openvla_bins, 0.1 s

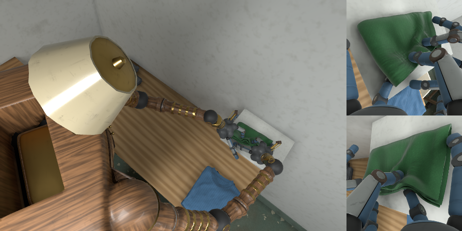R 495 180 1457, -4 -27 96, -5 96 27, 5, tips 0 -15 180, 116 0 177, -4 10 184, -115 0 178. L 403 131 1472, 70 43 57, 70 -27 -66, 32, tips 0 26 178, 144 0 159, 1 -25 178, -142 0 161. Base. Camera 2520, 6 -49 -87

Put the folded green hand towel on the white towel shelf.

128 128 128 128 128 128 1 128 128 128 128 128 128 128 128 128 128 128 128 128 128 127 128 128 128 41 128 128 128 129 128 127 128 129 128 128 128 128 128 128 128
